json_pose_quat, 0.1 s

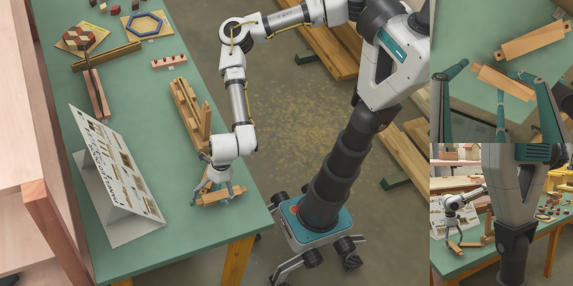R 518 -13 43, -1 1 -100, -100 3 1, 79, tips 0 -92 200, 21 10 202, -20 9 202. Base. Camera 877 653 1374, -26 -53 -80, -93 37 6
{"arm": {"position": [0.518, -0.013, 0.043], "rotation": [0.004, 0.698, -0.716, -0.007], "gripper": 0.079, "thumb": [0.000, -0.092, 0.200], "index": [0.021, 0.010, 0.202], "middle": [-0.020, 0.009, 0.202]}, "base": [0.000, 0.000, 0.000]}

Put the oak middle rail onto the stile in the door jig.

{"arm": {"position": [0.515, -0.015, 0.071], "rotation": [-0.042, 0.699, -0.714, 0.031], "gripper": 0.063, "index": [0.010, 0.008, 0.199], "middle": [-0.009, 0.008, 0.200]}}
